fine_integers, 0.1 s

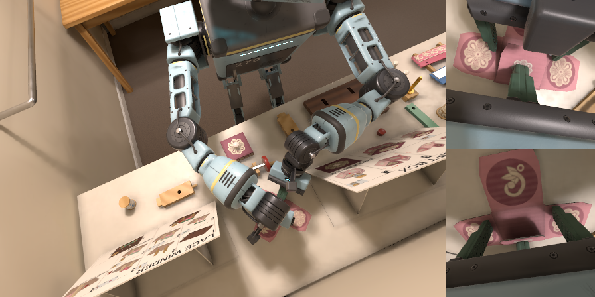R 638 -115 15, -13 10 -99, -62 -79 0, 96. L 607 -82 29, 43 -38 -82, -67 -75 0, 0. Base. Camera 766 -182 798, -45 -4 -89, 21 97 -15
63789,-11452,1468,-29092,10036,2456,9608,60665,-8229,2873,26301,-10033,8213,0,0,0,0

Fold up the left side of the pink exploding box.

63626,-11368,780,-29113,10030,2613,9597,61103,-8632,1869,26284,-10025,8286,8,9,8,-1
